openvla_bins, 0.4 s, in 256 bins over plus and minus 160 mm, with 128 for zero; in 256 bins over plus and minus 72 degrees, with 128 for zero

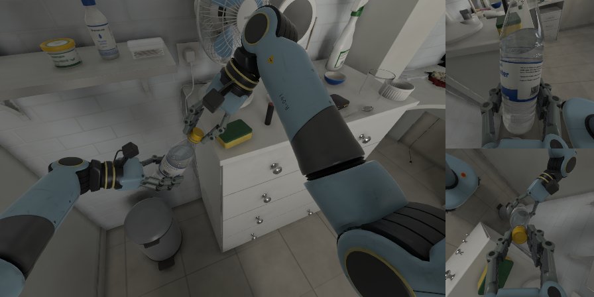R -56 -35 425, -56 59 58, -77 -63 -9, 30. L -133 62 530, 79 1 61, 35 80 -48, 55. Head -21 46. Camera 1334, 0 -69 -72

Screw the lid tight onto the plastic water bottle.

128 129 128 81 178 176 0 128 128 128 128 128 128 112 128 128
